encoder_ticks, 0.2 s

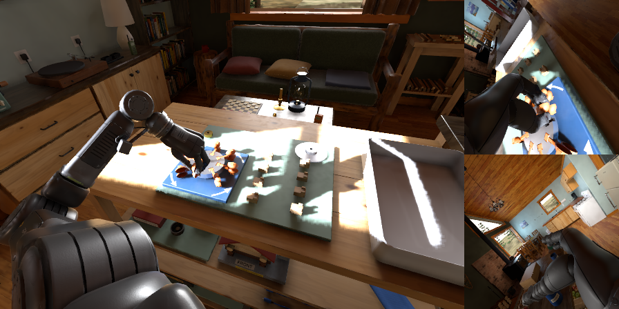R joints 30 132 23 130 -118 77 -21, 362 -353 601, 100 3 -9, 5 -97 23, 96, tips 15 -12 123, 21 106 124, 4 106 125, -13 107 122, -28 104 102. L joints -29 57 58 109 99 -91 -65, 288 496 104, 19 10 -98, -51 86 -1, 8, tips 15 -34 124, 23 -56 125, 7 -58 125, -10 -43 56, -22 -41 51. Torso joints 274. Base. Head 49 38. Camera 73 66 534, 49 59 -64, 75 -66 -4
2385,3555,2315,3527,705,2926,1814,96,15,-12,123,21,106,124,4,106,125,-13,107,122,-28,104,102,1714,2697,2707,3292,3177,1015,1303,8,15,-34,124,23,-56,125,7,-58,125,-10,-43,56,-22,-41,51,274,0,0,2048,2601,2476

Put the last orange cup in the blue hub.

2384,3555,2315,3527,705,2926,1815,96,15,-12,123,21,106,124,4,106,125,-13,107,122,-28,104,102,1705,2684,2693,3270,3180,999,1245,0,17,-52,117,21,-47,122,5,-50,121,-10,-43,56,-21,-41,51,274,0,0,2048,2600,2476
